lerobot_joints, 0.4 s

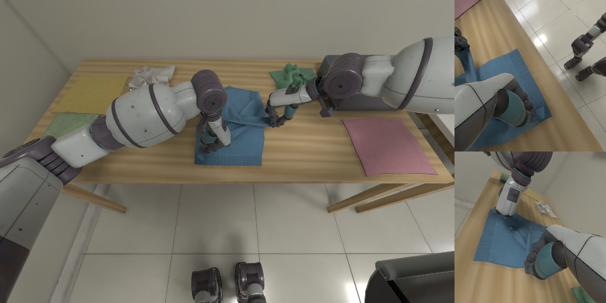R joints 128 69 -121 122 83 -33 -2, 593 -230 887, 0 0 -100, 58 82 0, 0, tips 20 48 154, 29 59 154, 6 63 155. L joints 81 30 -71 115 62 -101 -17, 541 42 828, 3 59 -80, 5 80 59, 0, tips 21 -49 154, 28 -62 155, 5 -60 155. Torso joints 443. Base. Head -6 60. Camera 200 -7 1381, 50 -5 -86, -11 -99 0
{"right_j1.pos": 127.6, "right_j2.pos": 69.3, "right_j3.pos": -121.2, "right_j4.pos": 122.5, "right_j5.pos": 82.5, "right_j6.pos": -33.1, "right_j7.pos": -1.7, "right_grip.pos": 0, "right_thumb_x.pos": 20.0, "right_thumb_y.pos": 48.4, "right_thumb_z.pos": 153.8, "right_index_x.pos": 28.5, "right_index_y.pos": 59.0, "right_index_z.pos": 153.6, "right_middle_x.pos": 6.2, "right_middle_y.pos": 62.6, "right_middle_z.pos": 154.7, "left_j1.pos": 81.3, "left_j2.pos": 29.8, "left_j3.pos": -71.0, "left_j4.pos": 114.6, "left_j5.pos": 62.0, "left_j6.pos": -101.1, "left_j7.pos": -16.6, "left_grip.pos": 0, "left_thumb_x.pos": 20.7, "left_thumb_y.pos": -48.5, "left_thumb_z.pos": 154.3, "left_index_x.pos": 28.5, "left_index_y.pos": -62.4, "left_index_z.pos": 154.7, "left_middle_x.pos": 5.1, "left_middle_y.pos": -60.4, "left_middle_z.pos": 154.5, "t1.pos": 442.9, "forward.pos": 0.0, "left.pos": 0.0, "turn_left.pos": 0.0, "pan.pos": -6.1, "tilt.pos": 59.8}

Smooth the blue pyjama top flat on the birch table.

{"right_j1.pos": 127.5, "right_j2.pos": 69.3, "right_j3.pos": -121.2, "right_j4.pos": 122.5, "right_j5.pos": 82.4, "right_j6.pos": -33.0, "right_j7.pos": -1.7, "right_grip.pos": 0, "right_thumb_x.pos": 24.9, "right_thumb_y.pos": 80.2, "right_thumb_z.pos": 140.3, "right_index_x.pos": 28.7, "right_index_y.pos": 41.3, "right_index_z.pos": 145.7, "right_middle_x.pos": 6.9, "right_middle_y.pos": 53.1, "right_middle_z.pos": 149.9, "left_j1.pos": 85.0, "left_j2.pos": 27.6, "left_j3.pos": -77.5, "left_j4.pos": 112.3, "left_j5.pos": 61.7, "left_j6.pos": -102.3, "left_j7.pos": -14.0, "left_grip.pos": 0, "left_thumb_x.pos": 25.2, "left_thumb_y.pos": -80.7, "left_thumb_z.pos": 141.0, "left_index_x.pos": 28.7, "left_index_y.pos": -42.4, "left_index_z.pos": 146.1, "left_middle_x.pos": 6.7, "left_middle_y.pos": -50.6, "left_middle_z.pos": 149.3, "t1.pos": 443.2, "forward.pos": 0.1, "left.pos": 0.1, "turn_left.pos": 0.0, "pan.pos": -6.1, "tilt.pos": 59.8}
